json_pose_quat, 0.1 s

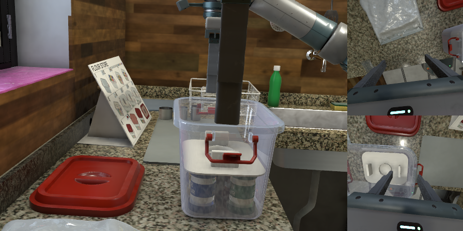R 521 54 253, 0 1 -100, 5 -100 -1, 80. L 481 555 310, 0 0 -100, 0 -100 0, 128. Base. Camera 485 1005 392, 13 -96 -23, -99 -14 4
{"right": {"position": [0.521, 0.054, 0.253], "rotation": [0.003, -1.000, -0.024, -0.002], "gripper": 0.080}, "left": {"position": [0.481, 0.555, 0.310], "rotation": [0.001, 1.000, 0.000, -0.001], "gripper": 0.128}, "base": [0.000, 0.000, 0.000]}

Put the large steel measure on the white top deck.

{"right": {"position": [0.542, -0.008, 0.253], "rotation": [-0.002, -1.000, 0.006, -0.001]}, "left": {"position": [0.481, 0.556, 0.310]}}
